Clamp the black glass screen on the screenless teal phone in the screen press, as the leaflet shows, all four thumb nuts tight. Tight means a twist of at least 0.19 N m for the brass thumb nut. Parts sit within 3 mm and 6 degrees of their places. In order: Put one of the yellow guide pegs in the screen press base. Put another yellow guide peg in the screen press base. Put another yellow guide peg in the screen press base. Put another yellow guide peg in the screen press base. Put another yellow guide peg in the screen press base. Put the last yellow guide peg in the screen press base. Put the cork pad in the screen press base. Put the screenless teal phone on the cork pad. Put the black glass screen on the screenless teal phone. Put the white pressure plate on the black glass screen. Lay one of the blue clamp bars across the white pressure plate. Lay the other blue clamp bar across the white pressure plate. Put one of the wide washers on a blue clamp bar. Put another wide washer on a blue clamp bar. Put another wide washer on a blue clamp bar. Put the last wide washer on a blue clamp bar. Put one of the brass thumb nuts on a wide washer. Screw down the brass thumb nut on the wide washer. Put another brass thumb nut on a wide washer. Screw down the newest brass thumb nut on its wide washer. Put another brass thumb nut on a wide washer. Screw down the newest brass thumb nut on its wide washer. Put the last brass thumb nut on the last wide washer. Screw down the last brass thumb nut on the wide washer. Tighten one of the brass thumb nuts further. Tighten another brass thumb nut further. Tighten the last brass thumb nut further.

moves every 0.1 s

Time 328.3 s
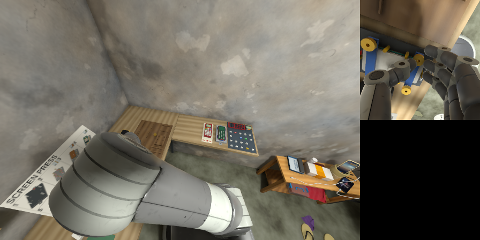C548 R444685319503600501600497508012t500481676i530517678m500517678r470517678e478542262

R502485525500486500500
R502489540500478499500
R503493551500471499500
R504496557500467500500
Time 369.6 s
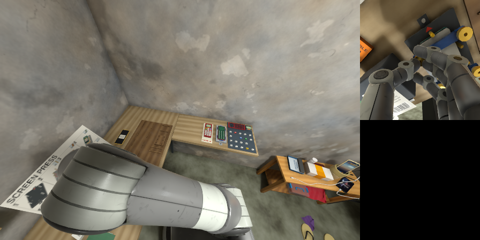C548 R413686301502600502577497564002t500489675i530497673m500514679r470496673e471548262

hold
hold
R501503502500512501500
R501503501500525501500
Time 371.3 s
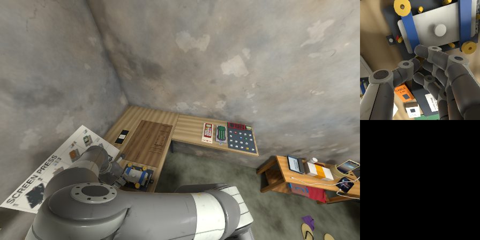C548 R413686300503600498586496449002t500488675i530501674m500514679r470500675e466554248

Rt500493501i500515504m500503499r500516504
R501498500500499500500t500492501
R500498500500489500500t500495501
R500499500500477500500t500498500r500502500
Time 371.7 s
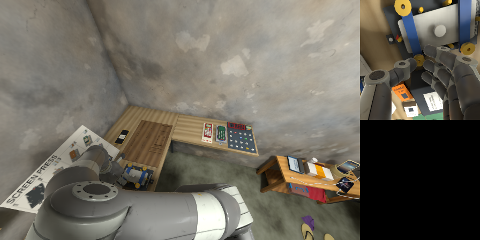C548 R413685300503600498587497451011t500482676i530515678m500516678r470515678e467554249

R500500500501463500500
R500500500500452500500
R500500501500447500500
R500500501500447500500
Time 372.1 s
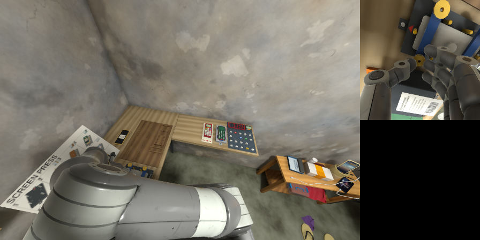C548 R413685301504600500599496511012t500481676i530516678m500517678r470517678e469550256

R501499500500447500500
R500499500500447500500
R500500501500447500500
R500500500500447500500
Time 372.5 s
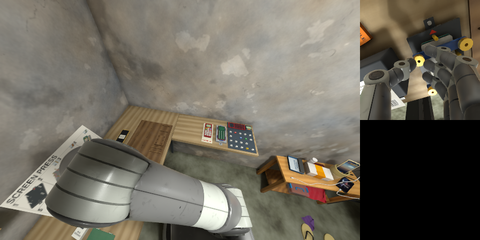C548 R413685301502600503550496586012t500481676i530516678m500517678r470517678e473546264

R500500500500448500500
R500499500500448500500
R500499500499447500500
R500500500499447500500
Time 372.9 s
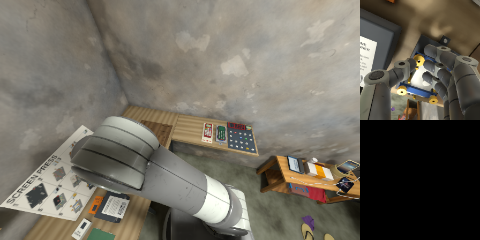C548 R413685301499600504471496596012t500481676i530516678m500517678r470517678e476544273

R500500500500447500500
R500500500500449500500
R500501500500459500500
R500503500500471500500t500504500i500496500m500496500r500496500
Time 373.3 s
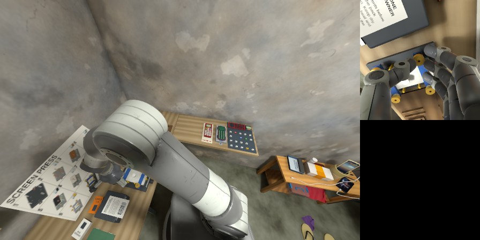C548 R412685301497600502413496550012t500481676i530516678m500517678r470517678e479544282

R500503499499486500500t500505500i500495500m500495500r500495500
R500502499i500495500m500495500r500495500
R500501500500502500500t500505500i500495500m500495500r500495500
R500501500500503500500t500505500i500495500m500494500r500495500
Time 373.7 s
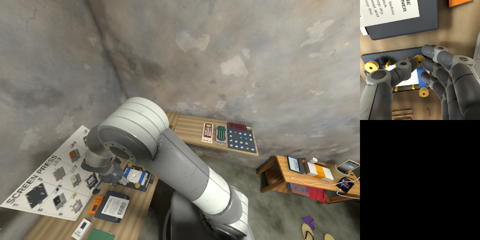C548 R412686301497600501408496539007t500483676i530511678m500514679r470512678e479544284

R500502500500504500500t500506500r500495500
R500502501500507500500t500506500m500493499
R500503501500514500500t500506498i500497499m500494498r500497499
R500503501500523500500t500514493i500493497m500490495r500493497
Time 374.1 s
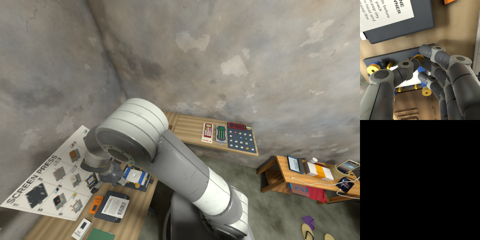C548 R412686301497600502413496549002t500487677i530507678m500512680r470507678e479544282

R500504500500536500500t500522488i500489495m500485493r500489495
R500503500500546500500t500524487i500489495m500483493r500490495e491502478
R499503501500550500500t500524487
R499503501500549500500m500482493
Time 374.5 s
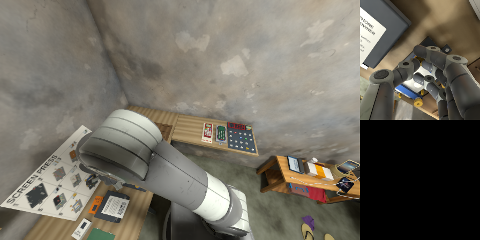C548 R413686301498600503459497591002t500488676i530496673m500514680r470496673e476544275

R499503501500541500500i500499499
R501503502500530500500
R502503502500517500500
hold
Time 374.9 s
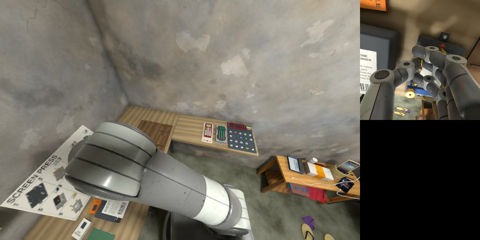C548 R412685300499600503502497600001t500490675i530494672m500515680r470496673e475545270

hold
R502503503500513499500
R502504503500526499500
R502503502500539500500
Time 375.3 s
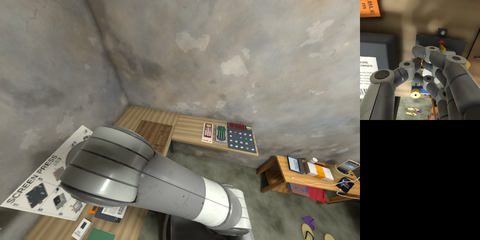C548 R412686300500600503520497598001t500490675i530494672m500514680r470496673e474546268

R502503502500549500500
R502503502500554499500
R503503502500553499500
R504504501499544500500
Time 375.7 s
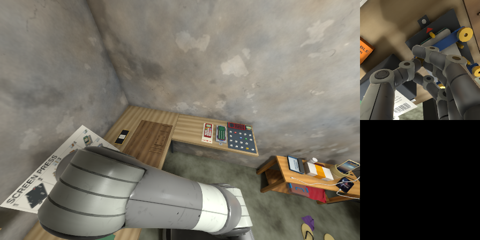C548 R412685301502600502581497558002t500490675i530494672m500516680r470495673e471548260

R503504501500532500500
R501503499500518500500t500513492
Rt500514493m500481493r500499500
hold
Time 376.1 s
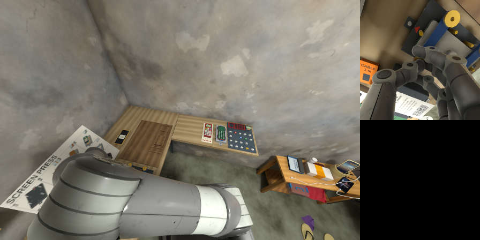C548 R413686301503600502595497532000t500498671i530494672m500513679r470495673e470550257

hold
R501502498t500511494i500502501m500483493r500501501
R501501498t500500499i500510504m500491496r500510503
Rt500487503i500519506m500500498r500518505
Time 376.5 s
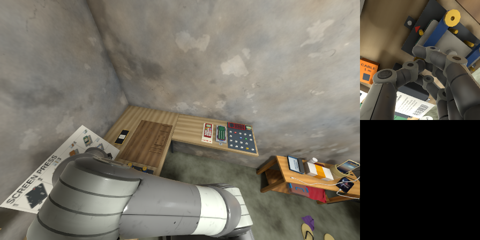C548 R413686301503600501595497532000t500498672i530495672m500514680r470495673e469550257

R501500499t500482504i500520505m500503499r500520505
R500499499r500514503
R500498500500499500500t500489503m500503500
R500499500500489500500i500502500
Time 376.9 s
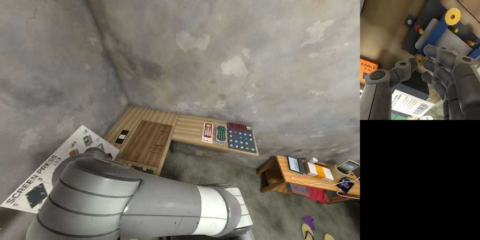C548 R413685301503600501595497531009t500484675i530515678m500516679r470515678e470549257

R500499500500477500500t500498501
R501500501500463500500t500501500
R500500501500452500500t500501500
R500500501500449500500
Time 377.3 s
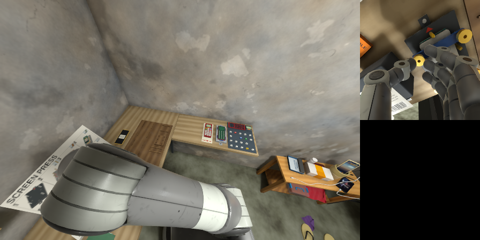C548 R413685301502600502572497569013t500481676i530516678m500517678r470517678e472547263

R500499500500448500500
R500500500500447500500
R499500500500448500500
R500500500500448500500
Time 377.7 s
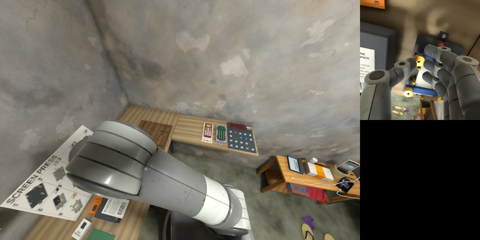C548 R412685301499600504489496599012t500481676i530516678m500517678r470517678e475545271

R500500500500448500500
R500499500500448500500
R500500500500450500500
R500501500499459500500e504500514
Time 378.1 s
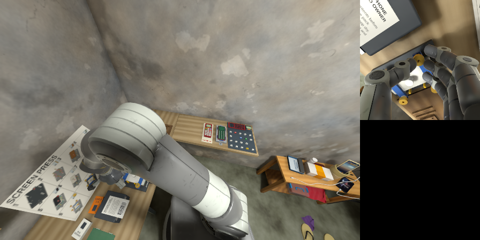C548 R412685301497600503421496561012t500481676i530516678m500517678r470517678e479544280

R500502500499471500500t500505500i500496500m500495500r500495500
R500502499500486500500i500495500m500494500
R500502500t500505500m500494500r500494500
R500502500500502500500t500506500i500495500m500494500r500494500
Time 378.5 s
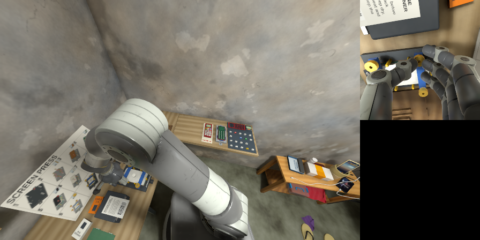C548 R412686301496600501407496537006t500484676i530512678m500513679r470512678e479544283

R500502500500503500500i500495500m500493499r500494499
R500503500500504500500t500507499i500495500r500496500
R500503501500507500500t500509496i500497498m500493497r500496498
R500503501500514500500t500517491i500494496m500488494r500493496
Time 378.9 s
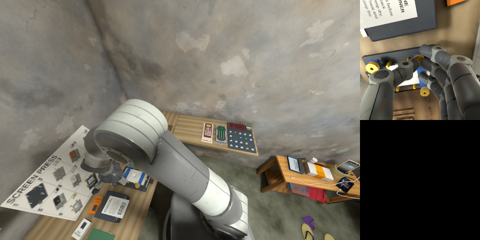C548 R412686301497600502410496543002t500487677i530507678m500512680r470507678e479544282

R500503500500523500500t500524486i500491494m500484492r500490494
R500503500500536500500t500523487i500492496r500492496
R499503501500546500500i500495498
R499503502500551500500i500499500
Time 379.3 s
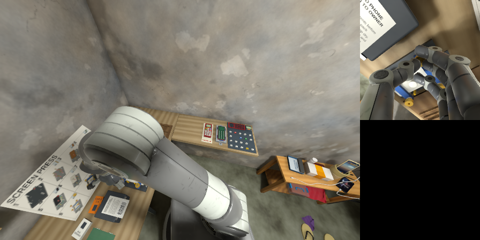C548 R412686300498600503441497581002t500489675i530499672m500515679r470497673e477544276

R500503503500550500500
R501503503500541500500
R501503503500530500500
R501503503500517500500
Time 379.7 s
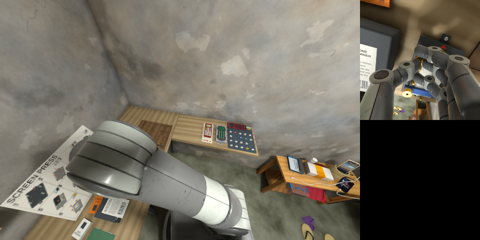C548 R412686300499600503497497600002t500490675i530499673m500515679r470497672e475545270

hold
R502503503
hold
R502503503500504499500
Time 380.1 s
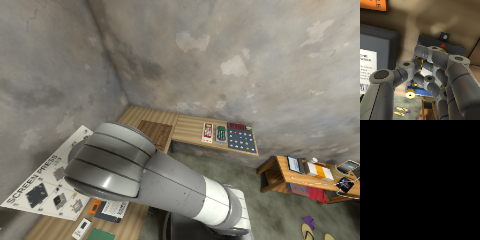C548 R412686300499600503501497600002t500490675i530499673m500515679r470497672e475545270

R502503503500512499500
R502503503500522500500
R503503503500534500500
R503503503500543499500
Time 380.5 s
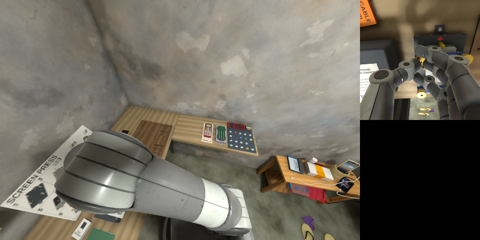C548 R412686300500600503530497595003t500490675i530499673m500516680r470497672e473546267

R502503503500547499500
R501503503500546500500
R502503502500538500500
R503503502500527499500
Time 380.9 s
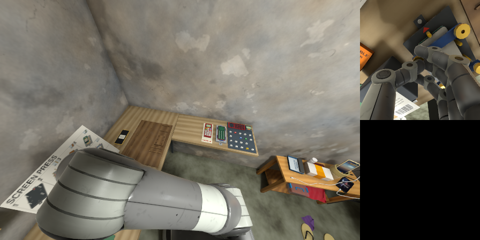C548 R413686301502600502583497555000t500498671i530499673m500513679r470497672e471548260

R501502499500515500500t500513493i500499500m500482493
hold
hold
R501501498t500512493m500483493
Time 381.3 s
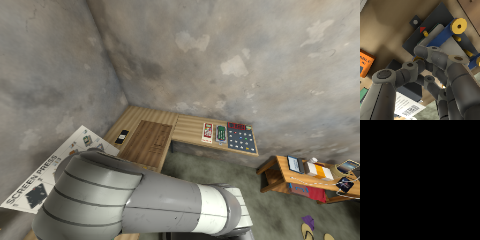C548 R413686301502600502587497549000t500498671i530498673m500514679r470497672e470549259

R501500498t500505497i500504502m500487495r500504502
R501500499t500492502i500512504m500496498r500513504
R500499499t500483505i500518505m500503499r500519505
R500499500t500483504m500504499r500516504
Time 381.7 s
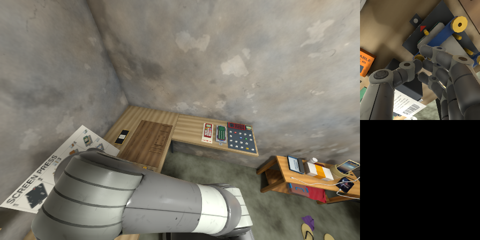C548 R413686301502600502588497548002t500489673i530511677m500514678r470510677e470549259

R500497500t500488503m500504500
R501491501500499500500
R502485501500495500500
R508485504500480500500
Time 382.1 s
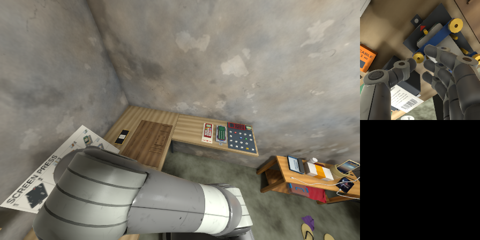C548 R413682301502600502586497551013t500481675i530516678m500517678r470516678e473547259

R513489507500464500500t500500501m500499500
R516493510500455500500
R517495510500451499500
R517496509500450499500
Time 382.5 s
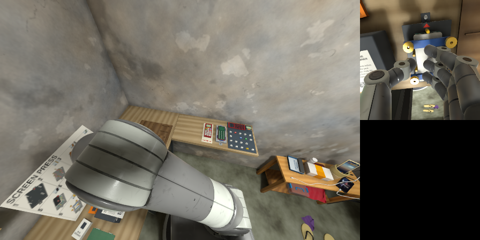C548 R421678305501600503528497596012t500481676i530516678m500517678r470516678e480540267

R517497510500450500500
R517499510500450500500
R517500510500450500500
R517501510500450500500
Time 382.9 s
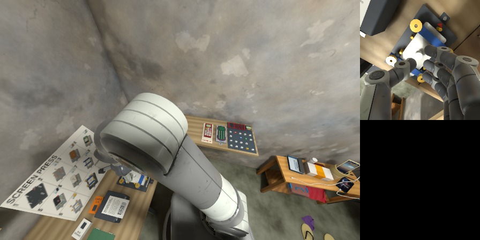C548 R427678309498600503461496592012t500481676i530516678m500517678r470516678e488536276

R517501510500450500500e515495516
R517502510500451500500
R516502509500452500500
R516503510500453500500
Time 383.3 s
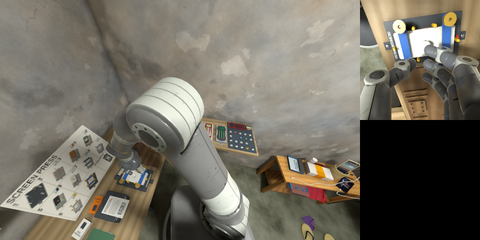C548 R435679314496600501405496530012t500481676i530516678m500517678r470516678e495534284

R517505510500453499500
R516508510500453499500
R515510509500455500500
R511511507500466500500
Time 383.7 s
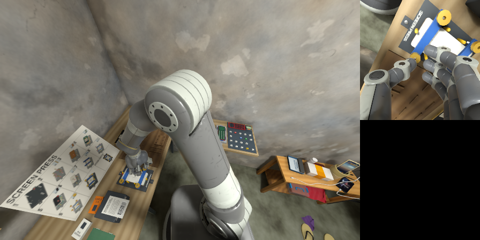C548 R442682318496600499407496462012t500481676i530516678m500516678r470516678e499535293

R507511504500480500500
R503509501500490500500
R501506501t500503500i500498500m500497500r500498500
R500504500500501500500t500506500i500495500m500494500r500495500
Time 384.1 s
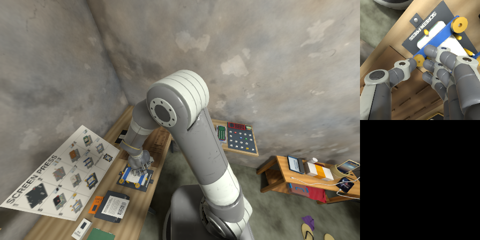C548 R443686319497600498413496450010t500482676i530515678m500515678r470516678e499537297

R500503500500503500500
Rt500506500i500495500m500494500r500495500
R500502500500502500500t500507499i500495500m500493499r500495500
R500503500500504500500t500508499i500495500m500492499r500495500
